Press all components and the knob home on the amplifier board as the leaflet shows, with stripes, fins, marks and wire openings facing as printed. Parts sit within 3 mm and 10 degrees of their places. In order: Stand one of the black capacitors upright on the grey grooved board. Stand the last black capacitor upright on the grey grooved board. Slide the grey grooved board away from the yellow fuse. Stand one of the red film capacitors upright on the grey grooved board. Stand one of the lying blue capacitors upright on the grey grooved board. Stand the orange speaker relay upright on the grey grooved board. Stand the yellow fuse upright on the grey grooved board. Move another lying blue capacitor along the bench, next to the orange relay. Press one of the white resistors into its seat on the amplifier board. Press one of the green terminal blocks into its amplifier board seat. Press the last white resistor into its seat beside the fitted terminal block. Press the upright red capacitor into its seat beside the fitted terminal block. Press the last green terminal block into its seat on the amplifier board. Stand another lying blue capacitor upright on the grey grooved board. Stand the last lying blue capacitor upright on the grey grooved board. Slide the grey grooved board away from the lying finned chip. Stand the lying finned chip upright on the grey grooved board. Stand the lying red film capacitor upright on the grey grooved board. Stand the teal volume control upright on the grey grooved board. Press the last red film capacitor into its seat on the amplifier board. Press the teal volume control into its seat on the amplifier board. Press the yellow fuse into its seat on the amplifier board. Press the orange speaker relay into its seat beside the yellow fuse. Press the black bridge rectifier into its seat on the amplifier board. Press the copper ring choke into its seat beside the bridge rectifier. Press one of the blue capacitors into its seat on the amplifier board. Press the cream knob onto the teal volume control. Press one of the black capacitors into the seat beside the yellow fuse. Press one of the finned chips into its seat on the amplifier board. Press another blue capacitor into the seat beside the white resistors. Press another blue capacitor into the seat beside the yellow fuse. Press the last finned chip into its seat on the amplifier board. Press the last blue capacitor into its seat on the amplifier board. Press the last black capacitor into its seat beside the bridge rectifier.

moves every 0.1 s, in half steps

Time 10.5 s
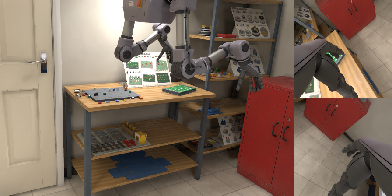C516 R633582612493598480586516548096t515488623i526605624m505606625r484606622l460602603e546555579 L536569734479598494415479452096t515512623i526395624m505394625r484394622l460398603e469554683

hold
hold
hold
hold
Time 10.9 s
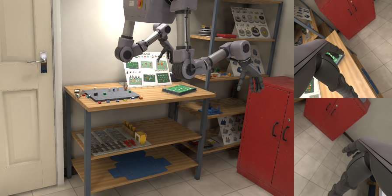C516 R634582612493598481586515549096t515488623i526605624m505606625r484606622l460602603e546555578 L536569734479598494415479451096t515512623i526395624m505394625r484394622l460398603e470554682

hold
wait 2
Lm500507500r500502500
Lm500533494r502520501l502508504
Lm500555473r504552487l508536505
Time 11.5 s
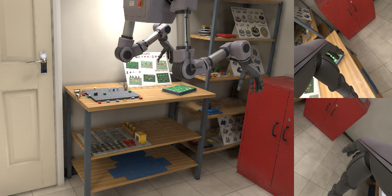C516 R634582612493598481586515548096t515488623i526605624m505606625r484606622l460602603e546555578 L536569734479598494415479451096t515512623i526395624m505406625r484400622l461400604e470554682

Li500501500m500550457r505561457l512560485
Lm500527461r503540447l510552457
Lr500513461l505526455
Lm500503492
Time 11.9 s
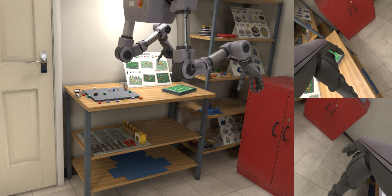C516 R634582612493598481586515548096t515488623i526605624m505606625r484606622l460602603e546555578 L536569733479598494415479451071t515512623i526396625m505456579r489460571l473464569e470554682

Lm500500495r500500495l500499491
R491496501t500502501i500499501m500498500r500498500l500499501 L498502501500498500500t500499500i499506501l500499496
R450474497503500505500t500505501i500495501m500495500r500495500l501496502 L494508506499484498500t500495501i499509501
R402452496506500510500t500508501i499492501m500492500r501492500l501494503 L489518513498468497500t500492501i499511501
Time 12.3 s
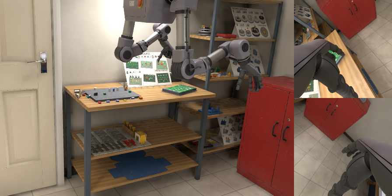C516 R630580612492598481586516549096t515490624i526602625m505604625r484604622l461600604e544555578 L536569734480598493417479448067t515510623i525401625m505456575r489460566l473463560e469554682

R377440489507500512500t500509501i499491500m500490500r501490500l502493503 L480528521499452494500t500490501i499510499
R382440486505502513500t500510500i500495499m500489500r501490500l501494503 L475536529498438489500t500490501i499511494
R426460488t500510500i500497498m500489500r501490500l501494502 L469542537501426483500t500490496i499510489
Rt500510500i500496499m500494500r500495500l501493502 L466544544504418479500t500489491i499510486
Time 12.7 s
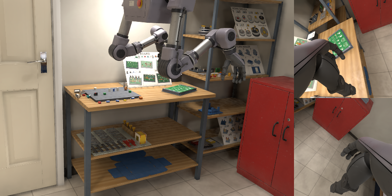C516 R608569609486598485585520549074t515503624i525592626m505591625r485591622l462592608e529554578 L531577739492599486445484418046t515497624i524417619m505456575r489460566l473463560e458552682

Rt500505500i499493500m500495500r500495500l502492502 L461544544506418475500t500489486i499509490
Rt500504500i500496500m500496500r500496500l501495501 L459540545508422470500t500490487i499509495
Ri500496500 L456534540509428464500t500490493
Rt500504500i500499500m500499500r500498500 L457530537511434461500t500490497i500504500
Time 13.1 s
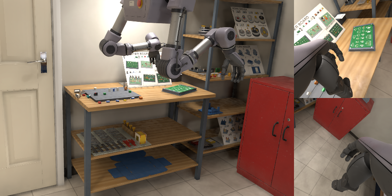C516 R608569609485598485585521549063t515508624i524586626m505586625r486586622l464585610e530554578 L525584748516598491489493401028t515485610i523427610m505456575r489460566l473463560e444546683

Rt500512500i500494500m500497500 L457528530509442460500t500496499i500504499
Rt500499500i500499500m500499500 L457524526507448456500t501492497i499511496m500500498r500500498l500500498
Rt500496500 L460520519505456457500t500499500i500501500m500501500r500500501l500499500
Rm500501500 L467516511503464461500i500501500r500500501l500500501
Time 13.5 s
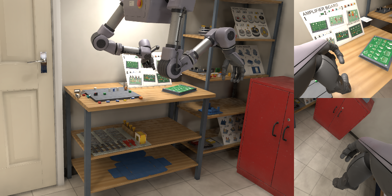C516 R607569609485598485585521549057t515512625i524584626m505584625r486585622l464584610e530554578 L516589755547588511531495405014t516475607i522436607m505456574r489460565l473462558e432538683

L475512505500474469500t500493499i499505499m500500498r500500499l500500499
L480508502498482478500t500500501i500498501m500499500r500500499l500501500
L488506500497490488500r500500501
Lt500504501r500500501l500500501
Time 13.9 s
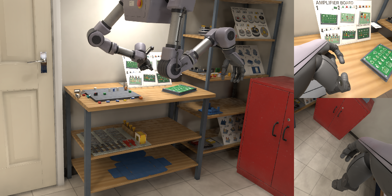C516 R607569609485598485585521549060t515509625i524584626m505584625r486585622l464584610e530554578 L512591755559579518542489410014t516474608i523434609m505456574r489460565l473463559e427533683

hold
hold
B499501501
Lm500501500 B493505510
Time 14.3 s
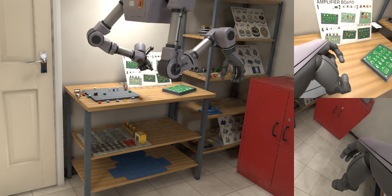C516 R607569609485598485585521549060t515509625i524584626m505584625r486585622l464584610e530554578 L512591755559579518543488410017t516476609i523432609m505456574r489460566l473463559e427533683

B480513526
B466521544
L491500501 B456526557
B452528562
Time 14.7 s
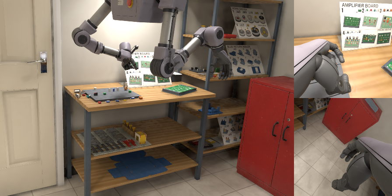C516 R593569623487598483578521560060t515509625i524584626m505584625r486585622l464584610e521554581 L479591756556579525554488417017t516476609i523432609m505457574r489460566l473463559e408533675

B454527560
B462523549
B474516534
B489507515
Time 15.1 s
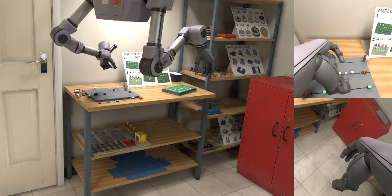C516 R576569634489598481569521569060t515509625i524584626m505584625r486585622l464584610e509554585 L446591751552579532564488424017t516476609i523432609m505457574r489460566l473463559e383533660

hold
hold
hold
hold
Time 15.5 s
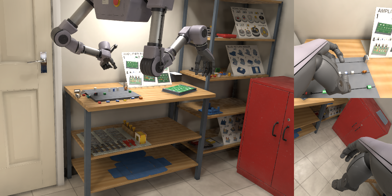C516 R577569634489598481569521569060t515509625i524584626m505584625r486585622l464584610e510554584 L447591751552579532564488424017t516476609i523432609m505457574r489460566l473463559e383533660

hold
hold
L500514500
L501530502
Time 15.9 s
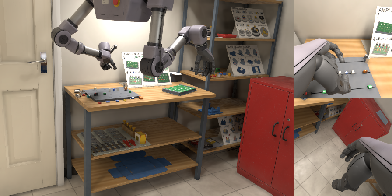C516 R577569635489598481569521569060t515509625i524584626m505584625r486585622l464584610e509554584 L447593751552579532565488424017t516476609i523432609m505457574r489460566l473463559e383534659

L501544502
L500550500
L499544498
L502532499
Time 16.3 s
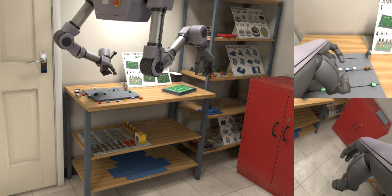C516 R577569634489598481569521569060t515509625i524584626m505584625r486585622l464584610e509554584 L447602751552579532564488424017t516476609i523432609m505457574r489460566l473463559e387537658

hold
L500506500
hold
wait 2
Lt499502504i500496506
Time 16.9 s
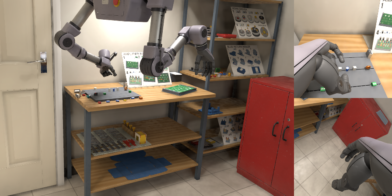C516 R577569635489598481569521569060t515509625i524584626m505584625r486585622l464584610e509554584 L447604751552579532564488424017t516476609i523432609m505457574r489460566l473463559e388537658

Lt499511512i501485514
Lt499525515i502472515
Lt500531510i502473508
Li502481501
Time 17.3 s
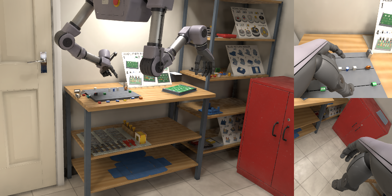C516 R577569634489598481569521569060t515509625i524584626m505584625r486585622l464584610e509554584 L447604751552579532564488424055t514500625i525403626m505457574r489460566l473463559e388537658

hold
Lt500505499
Li500499500
hold
L509512499t500493501i499507501
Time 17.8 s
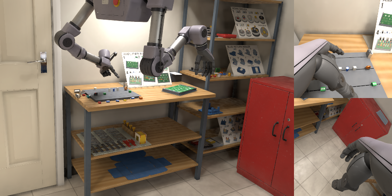C516 R577569634489598481569521569060t515509625i524584626m505584625r486585622l464584610e509554584 L447604751552579532564488424072t514513623i526395625m505457574r489460566l473463559e388537658

L530534499502502499500t501489501i499511501
L549550496t501486501i499511500
L556554492500504500500t500489501i499509500
L544542492i499509500
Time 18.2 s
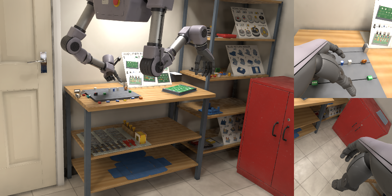C516 R577569634489598481569521569060t515509625i524584626m505584625r486585622l464584610e509554584 L456613751553579532563489423051t515499626i525409626m505457574r489460566l473463559e400544656

L523518496i499510500
Lt500500498i499511500
Lt500496499i499511500
L498500501t500492500i499511500
